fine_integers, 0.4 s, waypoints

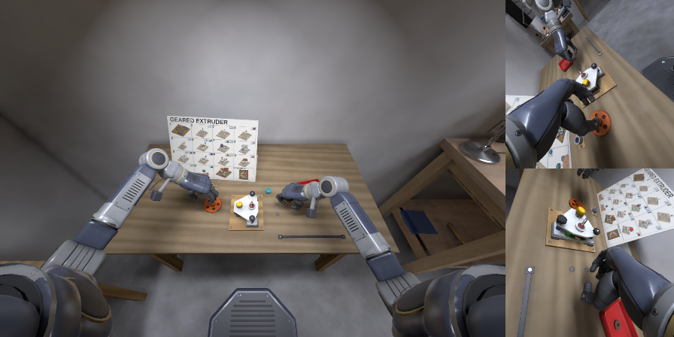R 467 -148 63, -1 0 -100, 52 86 0, 11, tips 17 28 107, 18 66 108, 6 43 74, -10 40 66, -21 39 60. L 459 188 126, 0 0 -100, 2 100 0, 35, tips 15 -22 124, 24 -72 125, 6 -72 125, -10 -40 66, -21 -39 59. Base. Head 0 50. Camera 111 0 734, 64 0 -77, 0 -100 0
46719,-14760,6317,-8411,-30203,-6,1109,1719,2849,10677,1765,6589,10821,604,4326,7379,-1027,4014,6559,-2142,3894,5992,45889,18797,12607,-328,-31397,78,3500,1502,-2190,12409,2431,-7195,12536,623,-7185,12494,-967,-4041,6577,-2100,-3900,5937,0,0,0,-3,8727

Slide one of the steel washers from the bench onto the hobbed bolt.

46189,-10871,2611,-9566,-29910,1,1083,1726,2904,10683,1763,6593,10815,603,4329,7391,-1036,4018,6546,-2069,3894,6001,47686,25939,12798,5472,-30936,-16,3458,1515,-2195,12381,2429,-7201,12534,621,-7190,12491,-1043,-4039,6499,-2145,-3939,5901,6,3,-1,1,8726
